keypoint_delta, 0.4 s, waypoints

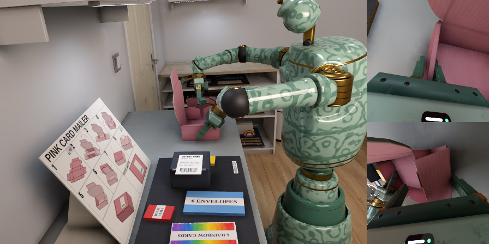R 47 472 1375, -5 84 -54, 7 54 84, 107. L 32 517 1127, -63 78 6, 9 -1 100, 20. Base. Camera 546, -3 37 93, 100 7 0

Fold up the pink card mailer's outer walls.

R518490488453465495450485464 L499508499497498499497498499 B500500500
